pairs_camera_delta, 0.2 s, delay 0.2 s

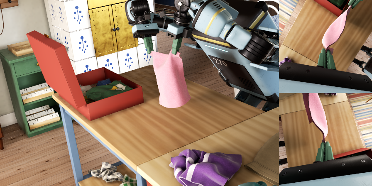R 48 -187 1801, 22 96 -14, -89 14 -44, 2. L 145 -170 1628, -14 83 54, 65 -33 68, 3. Base. Camera 791, -11 -92 -38

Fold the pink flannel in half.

R: position x=+2 y=-13 z=-1 rotation rx=+3.1 ry=-1.9 rz=+1.3 grip=-2 | L: position x=+6 y=+8 z=+0 rotation rx=-3.3 ry=+14.2 rz=+8.8 grip=-2 | base forward=+0 left=+0 turn_left=+0.0
